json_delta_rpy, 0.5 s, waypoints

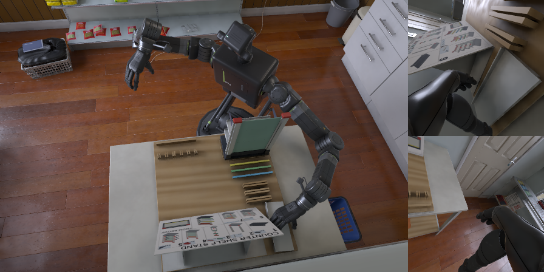R 471 -281 1076, 0 0 -100, 100 0 0, 96, tips 15 -12 123, 21 106 124, 4 106 125, -13 107 122, -28 104 102. L 580 552 869, 46 36 -81, -66 75 -5, 92, tips 15 7 124, 21 -100 126, 3 -100 125, -12 -100 122, -28 -100 104. Base. Camera 952 367 1981, -41 -26 -88, -60 80 4

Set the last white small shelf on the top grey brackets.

{"right": {"position": {"x": -0.1, "y": -0.1, "z": 0.0}}, "left": {"position": {"x": -11.1, "y": -10.7, "z": -23.7}, "grip": 0.95, "thumb": {"thumb_x": 0.0, "thumb_y": -2.0, "thumb_z": 0.0}, "index": {"index_x": -0.1, "index_y": 0.1, "index_z": 0.2}, "middle": {"middle_x": 0.5, "middle_y": 1.4, "middle_z": 0.0}, "ring": {"ring_x": 0.0, "ring_y": 1.4, "ring_z": 0.0}, "little": {"little_x": 0.1, "little_y": -0.6, "little_z": -0.2}}, "base": {"forward": 0.0, "left": 0.1, "turn_left": 0.0}}
